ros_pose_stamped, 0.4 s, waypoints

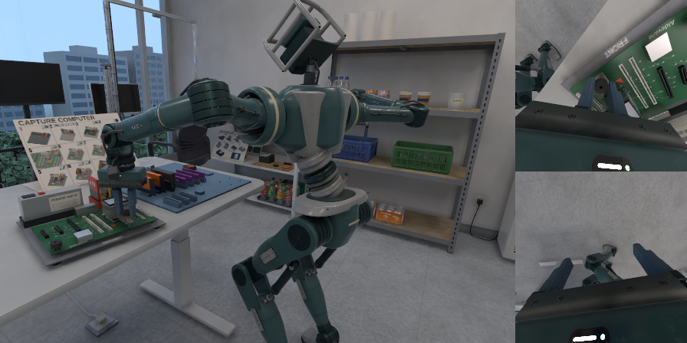R 140 -498 167, 1 1 -100, -91 -42 -1, 110. L 151 593 73, 0 0 -100, 68 73 0, 23. Base. Camera -645 826 413, 72 -64 -28, -66 -75 3
right_pose: {position: {x: 0.1404, y: -0.4979, z: 0.1674}, orientation: {x: -0.843, y: 0.538, z: -0.003, w: 0.007}}
right_gripper: {position: 0.1100}
left_pose: {position: {x: 0.1511, y: 0.5934, z: 0.0727}, orientation: {x: 0.365, y: 0.931, z: -0.001, w: 0.002}}
left_gripper: {position: 0.0234}
base: {forward: 0.0000, left: 0.0000, turn_left: 0.000}

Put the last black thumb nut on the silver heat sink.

left_pose: {position: {x: 0.1512, y: 0.5935, z: 0.0659}, orientation: {x: 0.365, y: 0.931, z: -0.001, w: 0.002}}
left_gripper: {position: 0.0000}
